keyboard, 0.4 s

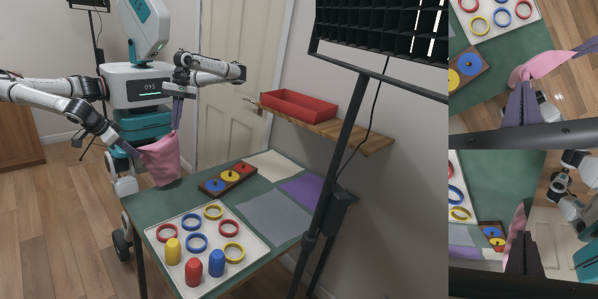R -300 502 840, 45 78 43, -62 -8 78, 2. L -168 427 953, -10 96 -25, -92 -19 -35, 3. Base. Camera 723, 4 48 88, 100 -8 0

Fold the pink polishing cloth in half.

R> a18 r12 w14 k2 q1 j4 x1 L> a9 f13 w18 k2 e12 l3 z2
